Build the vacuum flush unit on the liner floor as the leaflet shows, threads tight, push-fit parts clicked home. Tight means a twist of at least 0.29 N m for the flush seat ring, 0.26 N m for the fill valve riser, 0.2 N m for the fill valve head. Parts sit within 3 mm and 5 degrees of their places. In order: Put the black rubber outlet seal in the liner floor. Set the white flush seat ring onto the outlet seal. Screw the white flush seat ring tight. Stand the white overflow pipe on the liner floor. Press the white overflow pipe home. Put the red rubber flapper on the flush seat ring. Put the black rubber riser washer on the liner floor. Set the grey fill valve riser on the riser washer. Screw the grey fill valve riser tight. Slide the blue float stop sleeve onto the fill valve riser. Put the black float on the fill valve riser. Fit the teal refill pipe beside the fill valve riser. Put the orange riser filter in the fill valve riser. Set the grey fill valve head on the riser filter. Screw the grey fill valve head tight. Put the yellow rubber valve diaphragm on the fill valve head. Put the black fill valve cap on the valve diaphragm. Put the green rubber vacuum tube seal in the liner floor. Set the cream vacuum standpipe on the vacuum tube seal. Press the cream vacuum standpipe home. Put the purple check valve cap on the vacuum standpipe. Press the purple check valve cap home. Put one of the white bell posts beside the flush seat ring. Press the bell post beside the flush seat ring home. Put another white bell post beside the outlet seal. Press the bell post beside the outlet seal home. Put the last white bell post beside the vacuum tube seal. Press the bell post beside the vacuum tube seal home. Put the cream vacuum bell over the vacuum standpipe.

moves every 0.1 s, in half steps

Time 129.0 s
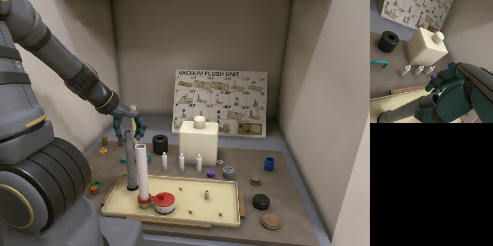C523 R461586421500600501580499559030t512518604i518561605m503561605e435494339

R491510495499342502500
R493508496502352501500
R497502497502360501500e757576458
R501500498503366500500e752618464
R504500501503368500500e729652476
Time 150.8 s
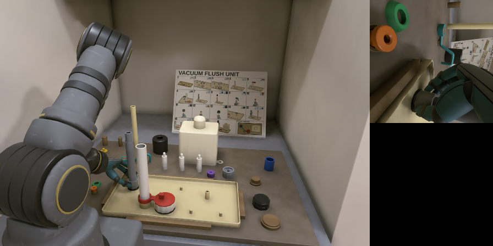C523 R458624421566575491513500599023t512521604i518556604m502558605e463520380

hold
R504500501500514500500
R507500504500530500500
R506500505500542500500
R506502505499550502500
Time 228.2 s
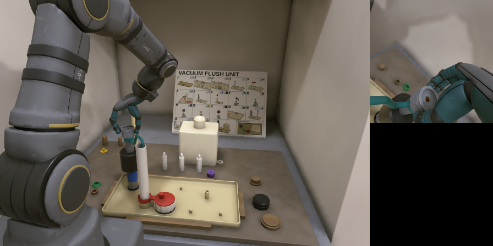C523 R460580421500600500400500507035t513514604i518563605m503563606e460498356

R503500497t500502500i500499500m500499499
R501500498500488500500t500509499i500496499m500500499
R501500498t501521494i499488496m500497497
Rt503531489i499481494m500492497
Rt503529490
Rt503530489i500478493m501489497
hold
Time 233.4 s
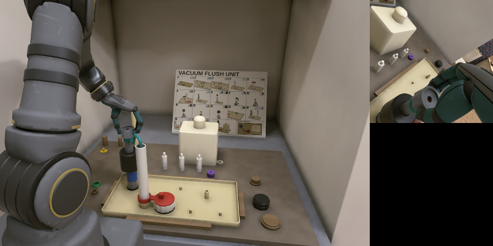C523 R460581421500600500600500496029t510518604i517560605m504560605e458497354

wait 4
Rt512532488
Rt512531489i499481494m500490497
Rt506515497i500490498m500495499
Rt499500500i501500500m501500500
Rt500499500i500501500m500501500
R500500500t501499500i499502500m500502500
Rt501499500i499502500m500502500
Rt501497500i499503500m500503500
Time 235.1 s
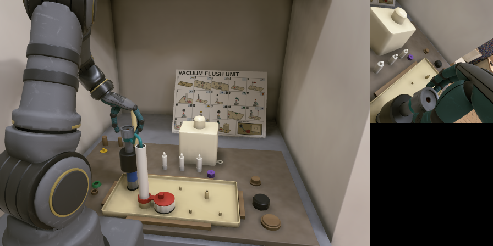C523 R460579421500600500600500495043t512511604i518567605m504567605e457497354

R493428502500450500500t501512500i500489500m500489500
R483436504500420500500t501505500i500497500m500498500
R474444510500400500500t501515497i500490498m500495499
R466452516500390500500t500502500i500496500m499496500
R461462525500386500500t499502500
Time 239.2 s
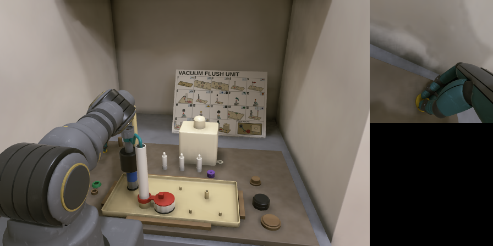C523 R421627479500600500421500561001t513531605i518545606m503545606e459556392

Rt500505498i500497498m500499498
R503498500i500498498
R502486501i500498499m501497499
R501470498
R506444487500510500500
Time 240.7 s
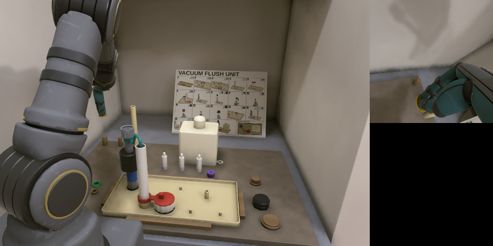C523 R434576451499600501461499592000t513532604i517544606m503544606e463499357

R602418364498520499500
R613458362496510499500
R614492368
R596524395497500500500
R572540425
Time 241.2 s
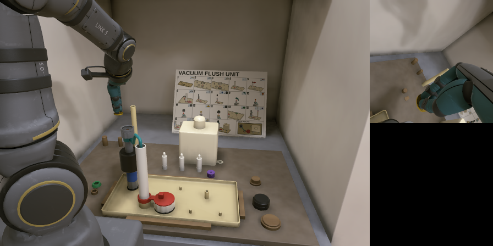C523 R454568426500600499470501595000t513532604i517544606m503544606e448491332

R543536457502498501500
Rt499503499m500498499
R509510492
hold
Ri500498499
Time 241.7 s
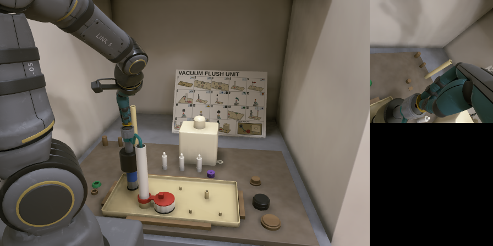C523 R459572421500600500469500595000t513532605i517544606m503544606e446491331

hold
R502500501
R503504500
R501508498
R501512498
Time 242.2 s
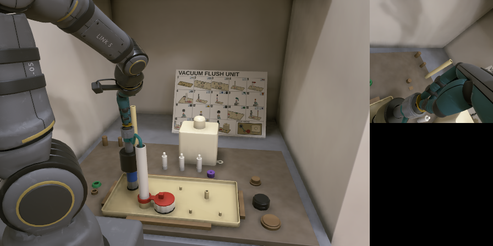C523 R459572421500600500469500595000t513532605i518544605m503544606e446491331

R501514498
R502514501
R502514501
hold
hold
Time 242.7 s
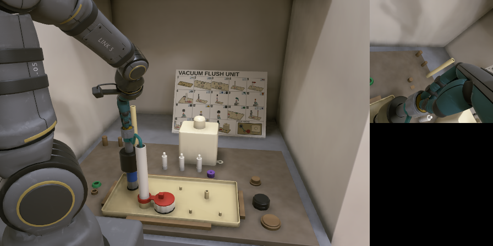C523 R459575420500600500469500595000t513532604i518544605m503544606e448491332

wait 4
R502500501
hold
hold
R503500503t500502500i500499500m500499500
R502500501500502500500t500501500i500499500m500499500
Rt500499500i500501500m500501500
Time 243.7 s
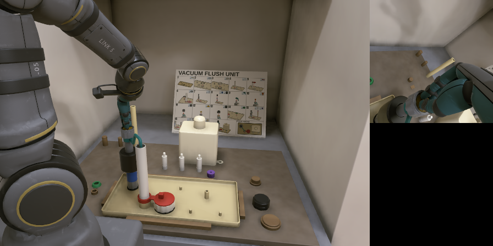C523 R459575421500600500469500595001t513531605i518544606m503545606e448491332

R502500501500500500500t500498500i500502500m500502500
Rt500497500i500503500m500503500
R502496501t500497500i500503500m500503500
R502474501t500492500i500510500m500510500
R502454501
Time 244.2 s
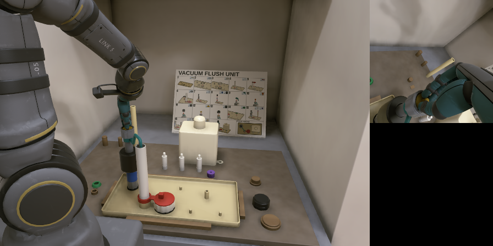C523 R459575421500600500469500595010t512527605i518549606m503550606e448491332

R503454500t500496500m500506500
hold
hold
R502494501
hold
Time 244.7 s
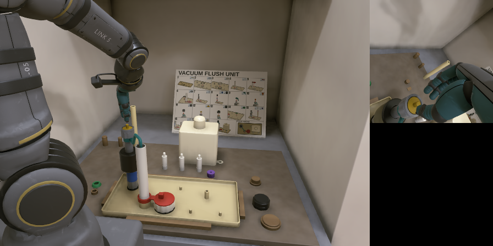C523 R460569421500600500469500595020t513523605i518556606m503556606e445491330

hold
R534496500t500499500i500501500m500501500
R569496497500498500500t500493500i500507500m500507500
R614504490500496500500t500488500i500512500m500512500
R645518484500492500500t500484500i500516500m500516500
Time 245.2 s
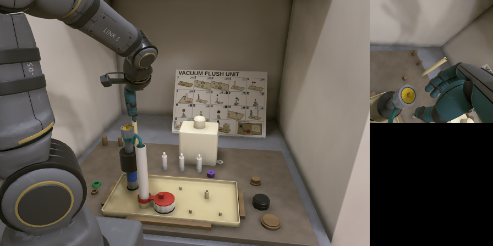C523 R467569420500600500468500595032t512517605i518562606m503562606e448491331

R660540479500490500500m500512499
R665558473500490500500
R662574470500492500500
R657584466500492500500e628536527
R653592465500492500500e630548521
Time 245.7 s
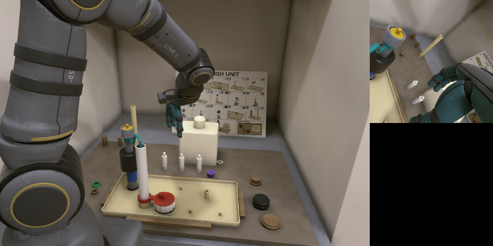C523 R497579416499600500463500593056t512505605i518574606m503574605e468494338

R650596463e629558516
R650598463500494500500
R650598463500494497500t500499500
R650598463500494497500
R647598463500494497500
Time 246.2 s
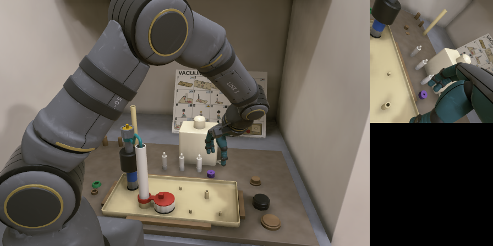C523 R525596409499600500458500591057t512504605i518574606m503574605e492507341

R646598464
R640596465498496499500
R621588470498496499500
R594574477
R558550486
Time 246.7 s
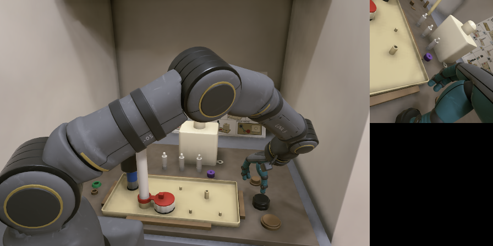C523 R550614403499600500455500590057t512504605i518574606m503574605e508528344

hold
hold
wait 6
R499498502
hold
hold
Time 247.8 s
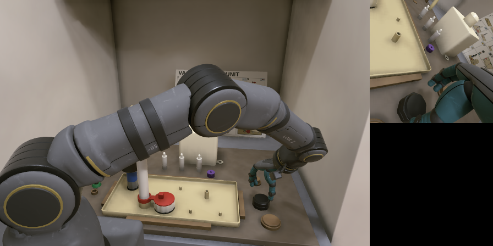C523 R553617402500600500455500589057t512504605i518574606m503574605e509533344

R500516500
R500534497502498501500
R500548497
R500552497t500501500i500498500m500497500
R500540500t500506500i500493500m500492500
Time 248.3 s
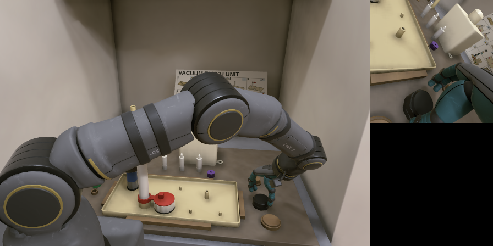C523 R553623402499600500455499589056t512504605i518573606m503574605e511536345

Rt500510500i500489500m500488500
Rt500510500i500489500m500488500
Rt500509500i500495500m500495500
Rt500503499i500498499m501500499
Rt501512498i500494498m501498498
Rt501519496i499488497m501494498
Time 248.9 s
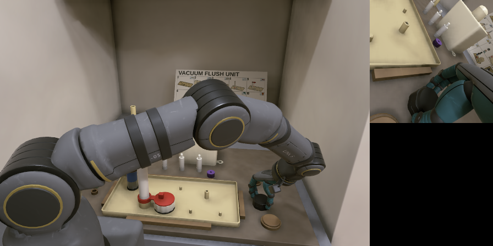C523 R554626402499600500455499589041t513510605i518564605m503565605e511538345

R500498500t501520497i499487498m500493499
R500486500t501521496i499485497m500491498
R496470502
R479454506t501514498i500490498m500494499
R457440511
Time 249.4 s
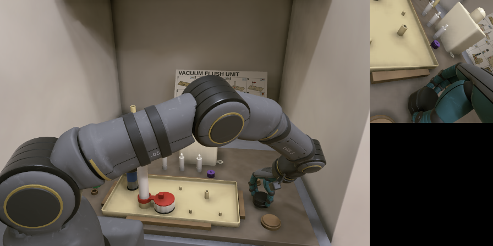C523 R553623402499600500455499589040t513511604i518563605m503564605e511536344

R425422522t501515498
R396406529
R374396534500498500500t501517497i499489498m501493499
R361394536t501519497i499488498
R356394537500496500500t501522496i499486497m501492498
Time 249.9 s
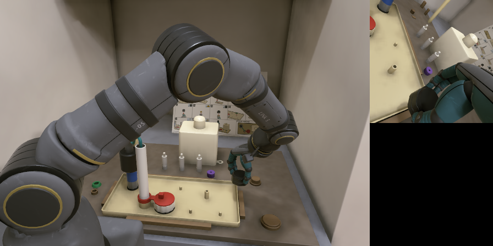C523 R535606407500600501454499589040t513511604i518563605m503564605e500516342

R354396536
R353398534500496500500
R353398534499496502500i499487497
R350400535499496502500
R348402533499494502500
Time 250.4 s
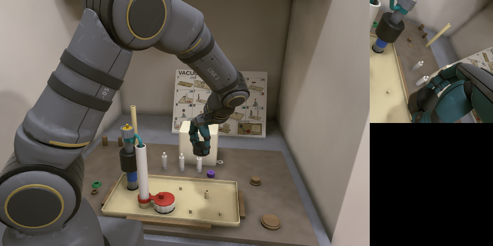C523 R508587413500600501452500588039t513511604i518563605m503564605e480499340

R347406532
R344410529500494500500
R342416525500492500500
R340424521499490502500
R351444515499486502500
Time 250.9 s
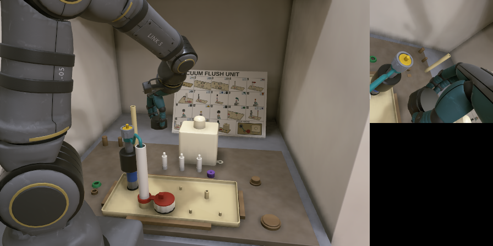C523 R479570419501600500449500586039t513511604i518563605m503564605e458492336

R369470511500486503500
R403502508500486503500
R435526506
R465530505500494500500t501515498i499491499m500494499
hold
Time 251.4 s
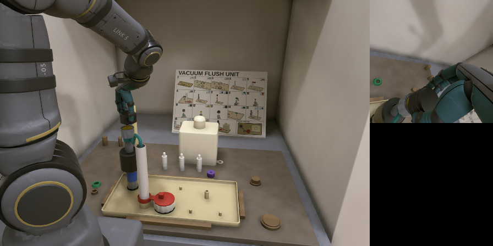C523 R460569420500600500443500582040t513511604i518563605m503564605e452491334

R495510503500498500500
Ri500490498
hold
hold
hold
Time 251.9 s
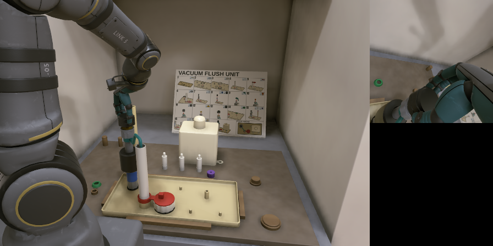C523 R459570420500600500442500581040t513511604i518563605m503564605e452491334

hold
R503500500
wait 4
R502504501499500502500
R500506503499500504500
R501510506
R500512503499500504500
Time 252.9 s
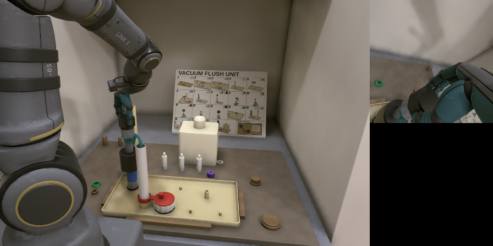C523 R459571421498600500442499581040t513511604i518563605m503564605e453491335

R500514503
R502514501
R502514501
R502514501
R500514500
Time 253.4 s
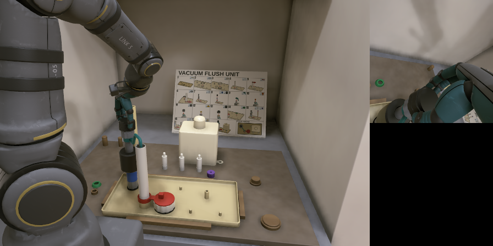C523 R459574421497600499442499581040t513511604i518563605m503564605e455492336

R500514500
hold
hold
Ri499491498m501494498
hold
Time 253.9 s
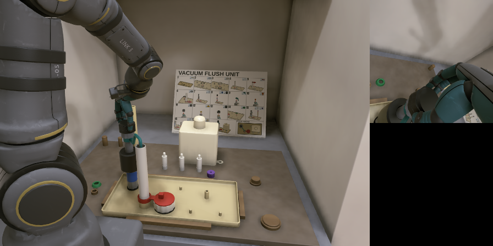C523 R459575421497600500442499581040t513511604i518563605m503564605e456492336

hold
R502502501t501524495i499485496m500491497
R502504501t502535490i499478494m500487496
R502508501t503536489
R502512501t503536489i499477493m501486496
R502516501t503540485i499474491m501484495
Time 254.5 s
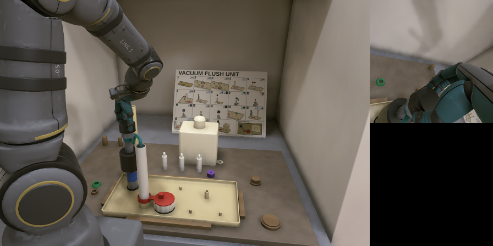C523 R459576421497600500442499581038t513512604i518562605m503564605e456492337

R502520501t504544482i499472489m501483494
R502524501t505547479i498469488m501481494
R500524500
Rm501482495
hold
